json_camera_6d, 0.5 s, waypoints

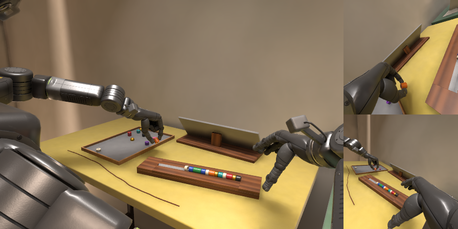R 212 118 588, -45 69 57, 12 -58 80, 96, tips 15 -12 123, 21 106 124, 4 106 125, -13 107 122, -28 104 102. L -58 88 937, 22 91 36, -81 37 -45, 7, tips 15 -30 124, 16 -59 125, 6 -44 71, -10 -41 64, -21 -39 57. Base. Camera 407, 0 -96 -27
{"right": {"position": [0.212, 0.118, 0.588], "rotation": [-0.883, -0.432, -0.185, 0.117, -0.583, 0.804], "gripper": 0.096, "thumb": [0.015, -0.012, 0.123], "index": [0.021, 0.106, 0.124], "middle": [0.004, 0.106, 0.125], "ring": [-0.013, 0.107, 0.122], "little": [-0.028, 0.104, 0.102]}, "left": {"position": [-0.058, 0.088, 0.937], "rotation": [0.540, 0.196, -0.818, -0.813, 0.373, -0.447], "gripper": 0.007, "thumb": [0.015, -0.030, 0.124], "index": [0.016, -0.059, 0.125], "middle": [0.006, -0.044, 0.071], "ring": [-0.010, -0.041, 0.064], "little": [-0.021, -0.039, 0.057]}, "base": [0.000, 0.000, 0.000]}

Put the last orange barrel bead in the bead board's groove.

{"right": {"position": [0.212, 0.119, 0.588], "rotation": [-0.883, -0.432, -0.184, 0.117, -0.582, 0.804], "gripper": 0.096, "thumb": [0.015, -0.012, 0.123], "index": [0.021, 0.106, 0.124], "middle": [0.004, 0.106, 0.125], "ring": [-0.013, 0.107, 0.122], "little": [-0.028, 0.104, 0.102]}, "left": {"position": [-0.002, 0.122, 0.837], "rotation": [0.718, -0.370, -0.590, -0.503, 0.310, -0.807], "gripper": 0.000, "thumb": [0.016, -0.033, 0.124], "index": [0.016, -0.057, 0.124], "middle": [0.006, -0.044, 0.072], "ring": [-0.010, -0.041, 0.064], "little": [-0.021, -0.039, 0.058]}, "base": [0.000, 0.000, 0.000]}
